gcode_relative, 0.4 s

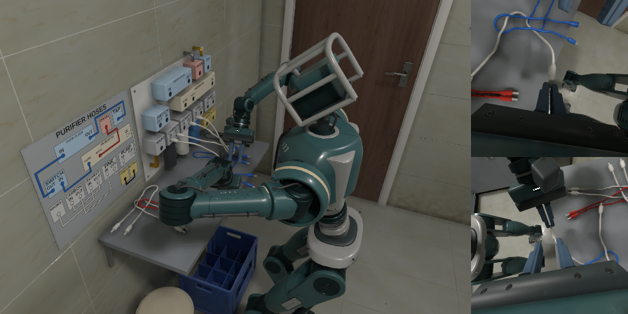R 332 -61 1021, -6 56 -82, 100 8 -1, 28. L 328 20 932, 9 -49 -86, -99 -16 -1, 5. Base. Camera -62 955 1763, 30 -78 -56, -93 -37 1

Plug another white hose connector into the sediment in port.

T1 G91 G1 X-0.4 Y31.2 Z-19.0 A1.0 B0.1 C3.7 S27.6
T2 G91 G1 X0.0 Y0.0 Z0.0 A0.0 B0.0 C0.0 S0.0
